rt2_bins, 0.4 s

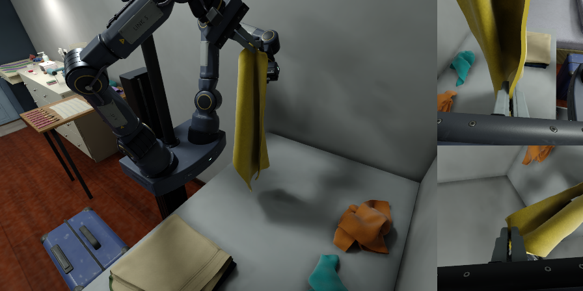R 439 5 1448, 44 60 -67, -43 -51 -74, 3. L 384 107 1258, 23 -78 -59, -97 -17 -16, 3. Base. Camera 798 -542 1600, -56 59 -58, 76 64 -8

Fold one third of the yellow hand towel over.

0 121 115 120 121 136 83 243 132 156 149 172 110 135 255 128 128 128
